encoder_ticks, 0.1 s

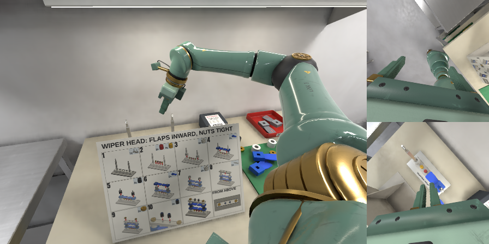R joints 118 73 -111 95 -104 80 -28, 513 -416 247, 35 18 -92, 43 -90 -1, 11. L joints 145 52 -118 98 164 -123 84, 425 304 402, 0 0 -100, 0 -100 0, 110. Torso joints 393. Base. Head -49 35. Camera 106 -66 567, 54 -61 -58, -75 -66 0
3393,2874,781,3132,870,2962,1734,11,3696,2637,704,3164,3909,645,3005,110,393,0,0,2048,1494,2451

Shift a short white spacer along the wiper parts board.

3415,2970,762,3204,762,3025,1849,27,3696,2637,704,3164,3908,645,3006,110,393,0,0,2048,1495,2452
